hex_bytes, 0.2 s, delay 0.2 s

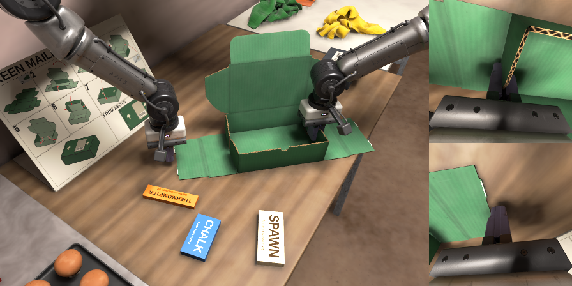R -129 647 646, 0 100 0, -98 0 -18, 0. L 264 644 718, 0 100 0, -98 0 -18, 3. Base. Camera 1476, -1 69 73, 100 1 0

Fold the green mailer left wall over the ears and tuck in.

80C7D6841800800800FFF800800800800800800FFD800800800
